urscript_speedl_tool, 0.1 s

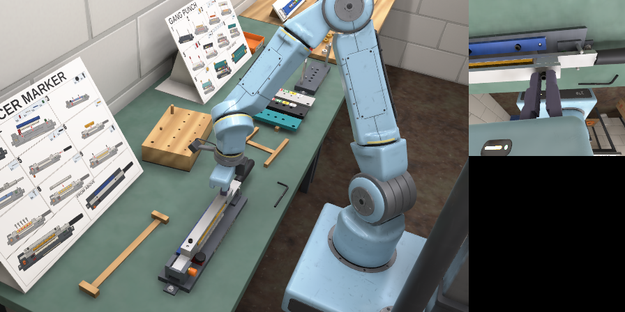R 46 768 849, 0 100 0, 28 0 96, 9. Base. Camera 1717, 5 62 78, 100 -9 0

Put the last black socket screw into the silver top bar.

speedl(in_tool([-0.006, 0.002, 0.000, 0.00, -0.01, 2.15]), a=5)
rq_move(255)
set_base([0.000, 0.000, 0.00])
